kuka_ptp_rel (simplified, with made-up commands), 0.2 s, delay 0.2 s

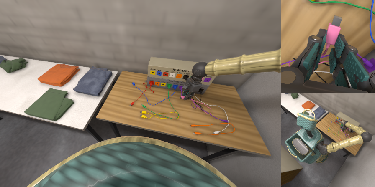R joints 124 34 41 115 -73 -55 -56, 668 -159 133, 0 0 -100, 88 47 0, 17. Torso joints 677. Base. Camera 125 22 702, 62 19 -76, 30 -96 0

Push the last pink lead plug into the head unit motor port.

PTP_REL {A1 4.35, A2 0.10, A3 -2.03, A4 -1.11, A5 4.24, A6 -0.89, A7 16.26}
GRIP(0.0)
